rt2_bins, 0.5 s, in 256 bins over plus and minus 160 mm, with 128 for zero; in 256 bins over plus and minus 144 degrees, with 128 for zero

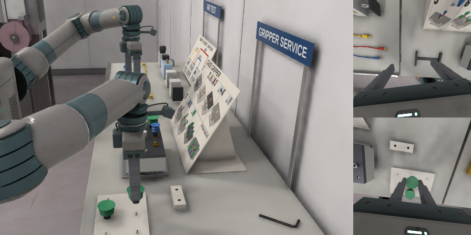R 511 -252 84, 0 0 -100, 9 -100 0, 42. L 467 399 162, -1 0 -100, 30 -95 0, 127. Base. Camera 571 -1010 584, 5 92 -38, 100 -5 1

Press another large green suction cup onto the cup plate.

0 124 194 188 128 128 128 191 128 128 128 128 128 128 2 128 128 128
